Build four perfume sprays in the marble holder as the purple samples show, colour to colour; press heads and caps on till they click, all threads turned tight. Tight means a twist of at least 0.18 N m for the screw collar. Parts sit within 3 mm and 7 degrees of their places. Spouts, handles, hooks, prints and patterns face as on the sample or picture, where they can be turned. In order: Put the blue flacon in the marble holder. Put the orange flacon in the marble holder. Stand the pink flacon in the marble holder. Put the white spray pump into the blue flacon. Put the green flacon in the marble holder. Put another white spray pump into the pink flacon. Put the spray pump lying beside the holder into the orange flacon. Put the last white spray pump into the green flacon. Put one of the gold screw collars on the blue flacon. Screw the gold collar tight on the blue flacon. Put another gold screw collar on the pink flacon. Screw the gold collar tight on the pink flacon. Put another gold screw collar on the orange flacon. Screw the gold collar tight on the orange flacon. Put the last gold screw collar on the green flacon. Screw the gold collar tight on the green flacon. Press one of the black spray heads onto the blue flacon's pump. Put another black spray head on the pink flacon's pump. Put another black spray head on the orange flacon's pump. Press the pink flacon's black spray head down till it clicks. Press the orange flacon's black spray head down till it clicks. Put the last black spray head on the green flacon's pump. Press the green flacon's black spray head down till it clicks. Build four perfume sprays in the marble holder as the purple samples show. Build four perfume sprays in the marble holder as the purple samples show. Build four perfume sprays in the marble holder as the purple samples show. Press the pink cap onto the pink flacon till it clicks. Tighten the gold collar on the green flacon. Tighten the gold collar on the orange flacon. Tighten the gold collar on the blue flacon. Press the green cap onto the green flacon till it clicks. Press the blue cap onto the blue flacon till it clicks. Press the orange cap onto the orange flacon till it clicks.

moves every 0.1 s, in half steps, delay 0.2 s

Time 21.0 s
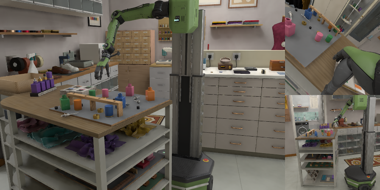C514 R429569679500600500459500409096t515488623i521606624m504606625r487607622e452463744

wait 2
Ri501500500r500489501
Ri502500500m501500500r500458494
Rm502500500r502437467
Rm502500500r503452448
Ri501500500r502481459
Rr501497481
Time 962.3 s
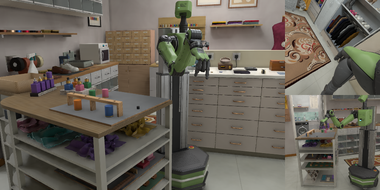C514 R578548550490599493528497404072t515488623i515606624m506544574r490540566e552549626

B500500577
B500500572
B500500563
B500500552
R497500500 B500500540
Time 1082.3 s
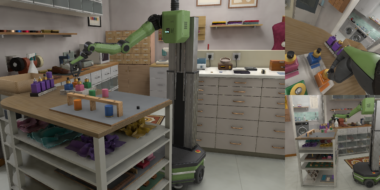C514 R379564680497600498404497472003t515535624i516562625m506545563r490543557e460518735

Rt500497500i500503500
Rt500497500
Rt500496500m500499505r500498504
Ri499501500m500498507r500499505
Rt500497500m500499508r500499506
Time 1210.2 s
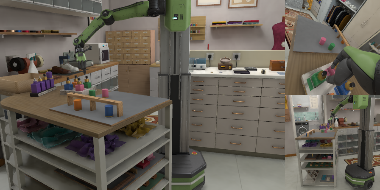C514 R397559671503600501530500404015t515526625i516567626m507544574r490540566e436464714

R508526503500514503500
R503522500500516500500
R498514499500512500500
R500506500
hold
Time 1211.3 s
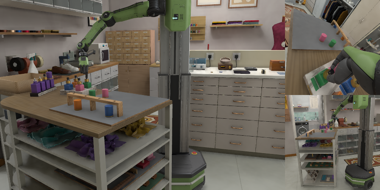C514 R400566672500600500521500402008t515531625i516563626m507544574r490540566e437467717

Rt500505498i501493498m500500499r500500499
Rt500507497i501493497m500500497r500500497
Rt501509498i501493498
Rt501508498m500500497r500500497
Rm500500497r500500497
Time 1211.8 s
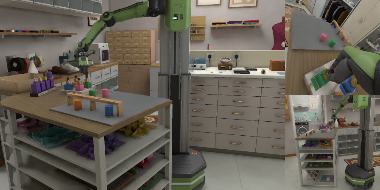C514 R399566672500600500521500402004t515532624i516559626m507544573r490540565e437467717

Rm500500497
Rm500500497r500501497
hold
hold
hold
hold
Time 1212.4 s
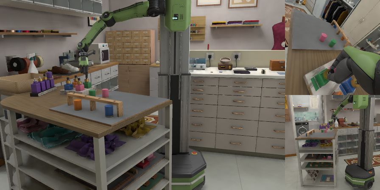C514 R399566672500600500521500402004t515533624i516559626m507544567r490541559e437467717

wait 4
Rt500502499i500498499m500500501r500500501
Rt500496500i500504500m500500502r500500502
Rt500496500i500505500m500500503r500500503
Rm500500503
Rt501498500i499502500m500500503r500499502
Rr500499502
Rt502501500i500499500
Rt501504500i501496500m500500501
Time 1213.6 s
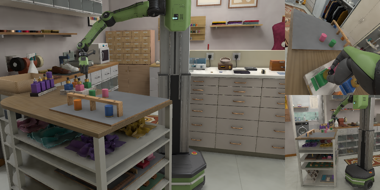C514 R399566672500600500521500402011t516528624i515564626m507544572r490541563e437467717

Rt500508499i501492499r500500501
Rt500510498i501490498m500500501
Rt498508499
Ri501493499m500501501r500500501
hold
Ri501492498
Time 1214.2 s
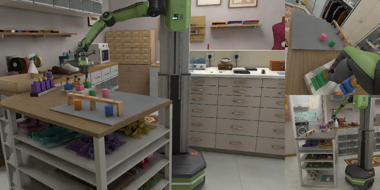C514 R399566672500600500521500402004t516533624i516559626m507544573r490540565e437467717

Ri502492498
Rt498507498
hold
Rm500500501
hold
Rt498499499i501501499
Rt498496499i502504499
Rt498496500
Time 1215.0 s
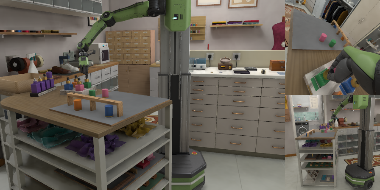C514 R400566672500600500521500402005t515533625i517559627m507545575r490540565e437467717

Ri500503500
Rt502498500i498502500
Ri497501501
Rt503500500
Rt502503500i499497500
Rt501507499i500493499
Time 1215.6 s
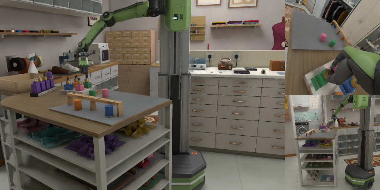C514 R400566672500600500521500402012t515528624i516564626m507545575r490540565e437467717

Rt500510498i501490498
Rt498509498i501491498r500500501
Rt498507499
hold
hold
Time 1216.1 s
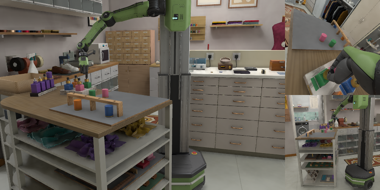C514 R399566672500600500521500402005t516533624i516559626m507545575r490540566e437467717

hold
Rt499507498
Ri502493498
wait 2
Rt499500500i500499500
Rt499497500i500502500
Rt499495500i500504500
hold
Rt501498500i499502500
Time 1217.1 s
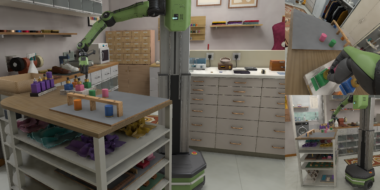C514 R399566672500600500521500402007t515531625i516561626m507545575r490540566e437467717

hold
Rt502500500
Rt502502500i500499500
Rt501505499i500496499
Rt501509499i501492499
Rt500510498i501490498
Rt498507499
hold
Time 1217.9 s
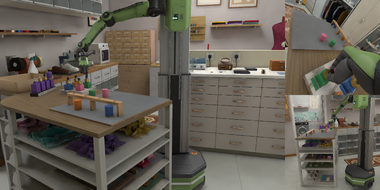C514 R399566672500600500521500402006t517532624i516560626m507545575r490540566e437467717

hold
Rt499507498
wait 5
Rt500505499i501495499
Rt500499499i500500499
Rt500495500i500504500
hold
Ri500503500
hold
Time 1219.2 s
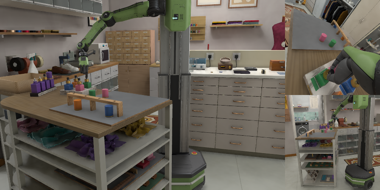C514 R399566672500600500521500402009t516530624i516562626m507545575r490540566e437467717

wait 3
Ri500501500m500499499
hold
R500498500497500500500t499500500
R499498502490502498500
R498500503485502497500
hold
hold
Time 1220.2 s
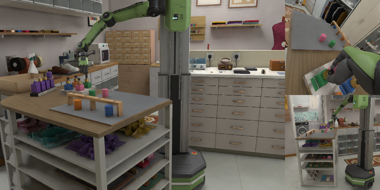C514 R399566672501600497521497402011t515528625i516565626m507544574r490540566e437468718

hold
hold
hold
Rt500506500i500494500
hold
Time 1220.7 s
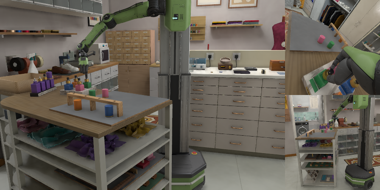C514 R399566672501600493520493402011t515528625i516565626m507544574r490540566e438471720

Rt500506500i500493500
Rt500501499i500497499
Rt501505498i501493497m499500499r500500498
Rt501507498i501493497m499500497r500500497
Ri501494498
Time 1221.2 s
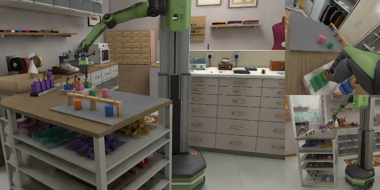C514 R399566672501600493520493402005t515532625i515560626m507544574r490540566e438471720

Rm500500497r500500497
Rm500500497r500500497
Rm500500497
Rm500500497r500501498
hold
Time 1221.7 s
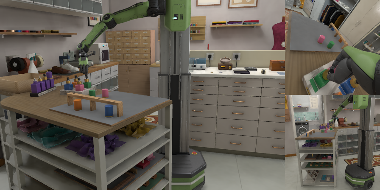C514 R399566672501600493520493402005t515533624i516559625m506544569r490540561e438471720

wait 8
Rt501504499i501496499m500500501r500500501
Rt500496500i500504500m500500502r500500502
Rt500495500i500505500m500500503r500500503
Rm500500503
Rt501498500i499502500r500500502
Rm500500502r500500502
Rt501501500i499499500
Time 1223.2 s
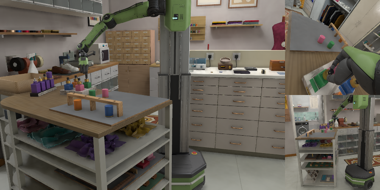C514 R399566672502600493520493402011t515528624i516563625m506545571r490541563e438471720

Rt501503500i500497500m500500502
Rt500507499i501493499r500500501
Rt500510498i501490498
Rt498508498i501491498
Rr500500501
hold
Rt499507499m500501501
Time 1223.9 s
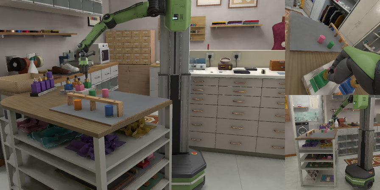C514 R399566672502600493520493402005t515533624i516559625m506544574r490541565e438471720

Ri502493498
Rt498507499
Rt498507498i502492498
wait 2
Rt499499500i501500500
Rt498496500i501503500
Rt498495500i502504500
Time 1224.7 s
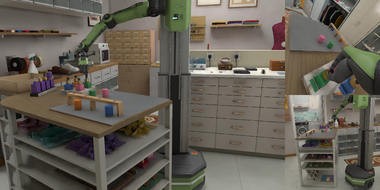C514 R399566672501600493520493402005t515533625i517560626m506545575r490541566e438471720

Ri500503500
Rt501498500i498502500
Rt503499500i497501500r500500501
hold
Rt502502499i499498499
Rt501506499i500494499
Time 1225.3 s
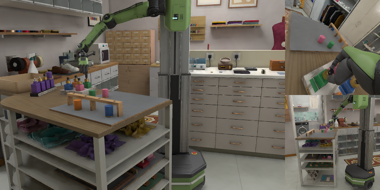C514 R399566672501600493520493402012t515528625i516564626m506545575r490541567e438471720

Rt501510499i501491499
Rt500510499i501491499
Rt498507499i501492498
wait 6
Ri502493498
hold
Rt499498500i500502500
Rt499495500i500504500
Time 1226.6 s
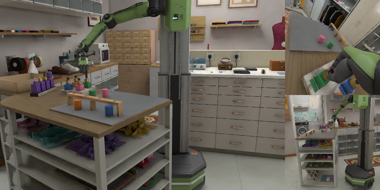C514 R399566672501600493520493402005t515533625i516559626m506545575r490541567e438471720

hold
Rt500497500
Rt502499500i499501500
hold
Rt501501500i499499500
Rt501504499i500497499
Rt500508499i501492499
Rt500510498i501491498
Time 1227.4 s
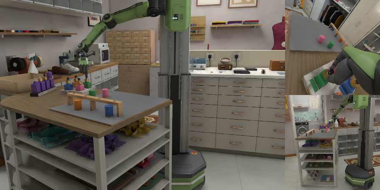C514 R399566672502600493520493402011t516529625i515563626m506545575r490541567e438471720

Rt498508499i501492499
Ri501492498
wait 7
Rt500506498i501494498
Rt500501499i501499499
Rt499496500i500504500
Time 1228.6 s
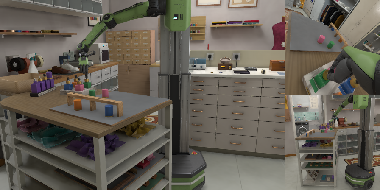C514 R399566672501600493520493402005t515533625i516559626m506545575r490541567e438471720

Rt499495500i500504500
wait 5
Rt500501500i499501500m500498500r500499499
hold
R500496497
R496480488497494498500
R493462471494488498500
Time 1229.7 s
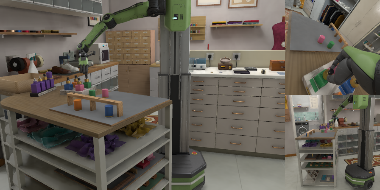C514 R399566672502600493520493402011t515528624i515564626m506544575r490541566e438471720

R489452446489486502500
R486454422485490507500
R488468406481500513500
R490480395479510517500
R495492392477518518500
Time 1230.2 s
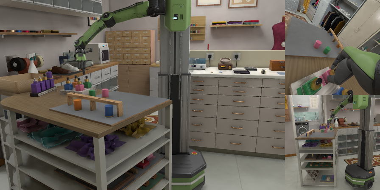C514 R397557662501599486528487405011t515529624i515564626m506544575r490540566e437468715

R502496389477522518500
R512498389476526517500
R521498393478530514500
R533500396479532510500
R544502402481534506500
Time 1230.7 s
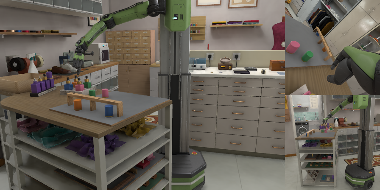C514 R396554634483594469517472405011t515529624i515564626m506544575r490540566e438473713

R555502407483536500500
R565502414487538498500
R574504422490538493500
R582504431495538489500
R590504441499536484500
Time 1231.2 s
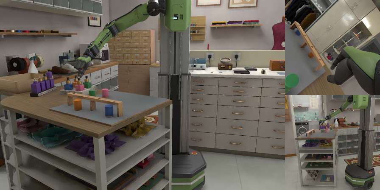C514 R407554610469588463490459410011t515529624i515564626m506544575r490540566e444489711

R596502450504534483500
R602504462509532480500
R607502472513528478500
R608504485517524475500
R608502492519522477500
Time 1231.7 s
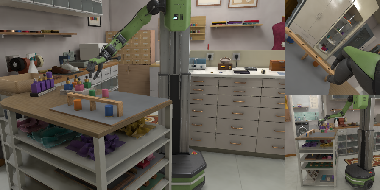C514 R430555595471592474457463417011t515529624i515564626m506544575r490540566e458509702

R602502501520518478500
R591500505519514479500
R578500508517510483500
R561498506515506486500
R537498504
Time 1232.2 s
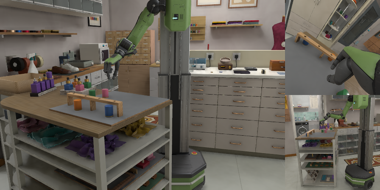C514 R456555595487599492438486423011t515529624i515564626m506544575r490540566e474521691

hold
R502502501501500498500
hold
Ri500501500
Rt500495501i500507501m500500505
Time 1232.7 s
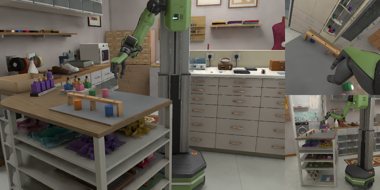C514 R465555596494600499435495424011t515529624i515564626m506544575r490540566e479523688

R500500500500500500500t500485502i502519502m499505522
Rt500471501i504526502m497528543
Rt501469498i506526499m499552542
Rt501478497i506517498m499548524
Rt501488498i505513497m503533506
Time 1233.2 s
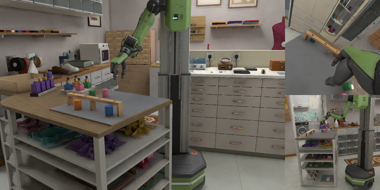C514 R465555596494600499435495424040t515513627i517584628m505550602r490540566e479524688

Rt500493498i503509497m502516499
Ri501506498m502508499
hold
B500500498
B500500488
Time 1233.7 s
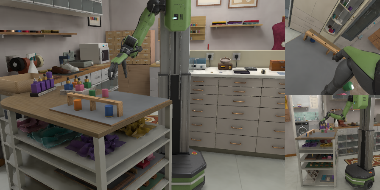C514 R465555596494600499435495424096t515488623i524602626m506605625r490540566e479523688

B500500470
B500500451
R498498503 B500500439
B500500437
R499500502 B500500444
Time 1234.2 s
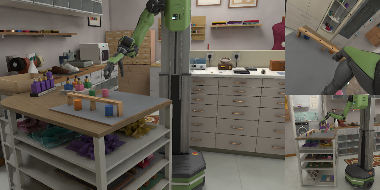C514 R456555603493600500430495429096t515488623i524604625m506606625r490540566e477523694

B500500458
B500500478
R502500497
R502500497
hold
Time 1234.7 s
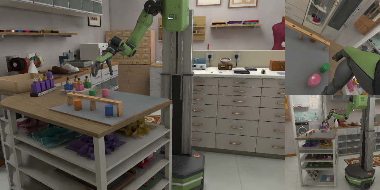C514 R437555623494600501419495442096t515488623i524604625m506606625r490540566e473523709

hold
hold
hold
hold
hold
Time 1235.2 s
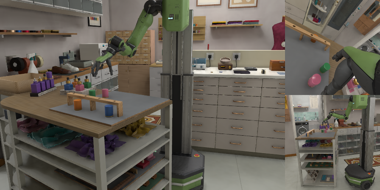C514 R438555623494600501419496442096t515488623i524604625m506606625r490540566e474524708

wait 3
R500504500t500502501i500499500m500499500
R500522500500498500500t500515502i500491501m500490500
R500544500500496497500t500517501i500489500m500488500
R500558500500496497500t500513500m500488500
R500560500500496497500t500511500i500497498m500488500
R500552500500496497500i500493499m500489500
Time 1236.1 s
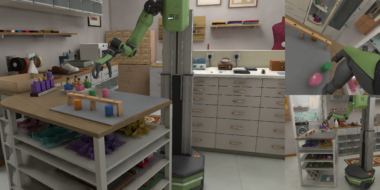C514 R437559623494600501420496441080t515500625i523594628m506597625r490540566e475524709

R502538501t500506500i500499500m500499500
R502520501t500507500i500498500m500501500r500500497
R502508501500500500500t499500500i500496500m500497500r501500500
R500500500t500498500i500496500r500500501
Ri500496500
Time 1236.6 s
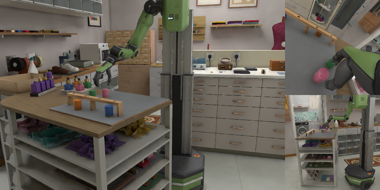C514 R438571623497600501421498439060t515513624i523588626m506587625r490540565e477526710

R501500498t500503500i501500500m500499500r500500499
R505508496500500500500t500502500m500499500r500499500
R507518493500498497500t500499500i500499500r500500501
R510526492500498497500r500500501
R510528492500498497500
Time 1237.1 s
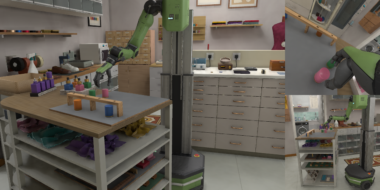C514 R438572622497600500421498438055t515513624i524584626m506582625r490540565e478526709

R506524495500498497500
R503522495m500501500
R502518497
R501514498
R500508500500500500500
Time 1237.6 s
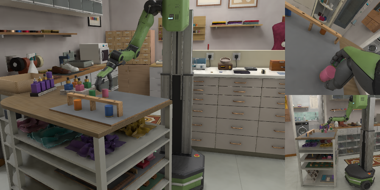C514 R440579621500600500422500437056t515511624i524583626m506582625r490540566e480527708

hold
hold
Rt500504500i500496500m500496500
Rt500512500i500488500m500488500
Ri500488500m500488500
Rt500511500i500488500m500488500
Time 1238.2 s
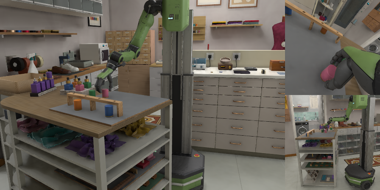C514 R440580621500600500422500437052t515513625i524580626m506580625r490540566e480527707

Rt500499500i500494500m500495500
Rt501505499i500497499m500498499
Rt502518495i499494497m500495497r500500497
Rt503529492i498490497m500490496
Rt502528491i498487496m499488495r500500497
